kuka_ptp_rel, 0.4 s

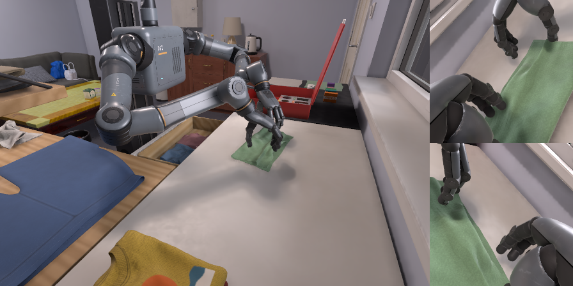R joints 26 53 -38 122 35 -70 41, 559 -151 817, 1 0 -100, 95 31 1, 64, tips 17 9 124, 27 88 125, 6 91 125, -16 90 121. L joints 56 56 -70 119 46 -53 44, 540 20 818, 0 -2 -100, -77 64 -2, 68, tips 17 -7 124, 28 -91 125, 6 -92 124, -17 -92 121. Torso joints 553. Base. Camera 673 -876 1199, -33 82 -47, 93 37 0

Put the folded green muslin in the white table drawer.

R: PTP_REL {A1 3.68, A2 2.71, A3 1.57, A4 -3.79, A5 15.31, A6 5.70, A7 -18.08}
R: GRIP(63.3)
R: SET_thumb({thumb_x -0.1, thumb_y 2.8, thumb_z 0.2})
R: SET_index({index_x -0.4, index_y -3.0, index_z 0.0})
R: SET_middle({middle_x 0.0, middle_y -3.9, middle_z 0.0})
R: SET_ring({ring_x 0.3, ring_y -3.0, ring_z 0.0})
L: PTP_REL {A1 3.92, A2 3.34, A3 -0.97, A4 1.15, A5 13.53, A6 5.33, A7 -17.02}
L: GRIP(58.5)
L: SET_thumb({thumb_x 0.0, thumb_y -10.1, thumb_z -0.3})
L: SET_index({index_x -0.5, index_y 7.2, index_z -0.4})
L: SET_middle({middle_x 0.0, middle_y 5.4, middle_z 0.0})
L: SET_ring({ring_x 0.4, ring_y 6.2, ring_z 0.1})
